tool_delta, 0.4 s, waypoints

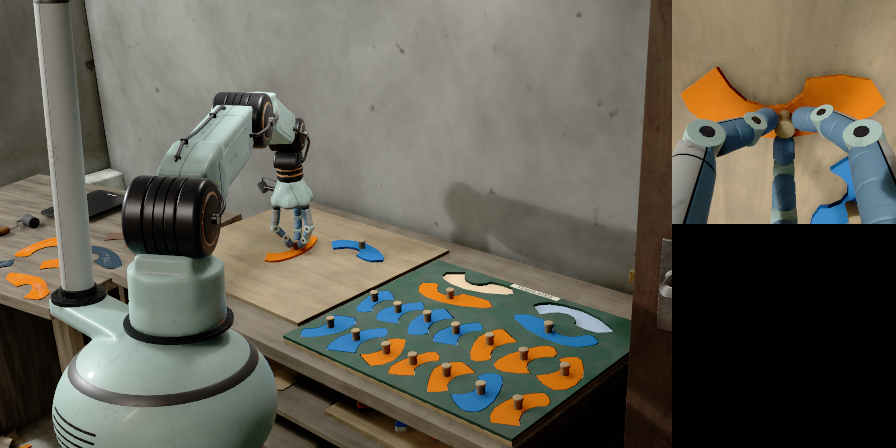R -141 780 1947, 0 100 0, 94 0 35, 14, tips 0 -14 147, 13 8 147, -13 8 147. Base. Camera 817, -2 36 93, 100 6 0

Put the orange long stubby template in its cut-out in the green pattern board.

R500501495500500500486t500510494i487492492m514492491 B500500500
